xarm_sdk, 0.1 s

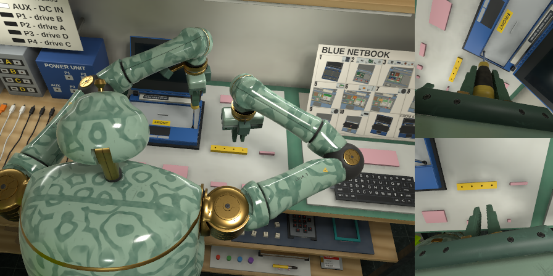R 411 -271 973, 5 1 -100, 17 -99 0, 13. L 514 -130 1019, 0 0 -100, 97 25 0, 29. Base. Camera -251 -205 1842, 60 2 -80, 8 -100 3
right.set_servo_cartesian([410.7, -271.3, 972.9, 179.9, -3.2, 9.7])
right.set_gripper_position(99)
left.set_servo_cartesian([513.6, -129.5, 1018.5, 179.8, -0.1, 104.5])
left.set_gripper_position(223)
base.move(0.0, 0.0, 0.0)

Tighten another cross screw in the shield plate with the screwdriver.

right.set_servo_cartesian([411.4, -271.6, 972.6, 179.9, -3.1, 9.7])
left.set_servo_cartesian([513.5, -130.6, 1015.9, 179.4, 0.0, 95.5])
left.set_gripper_position(2)
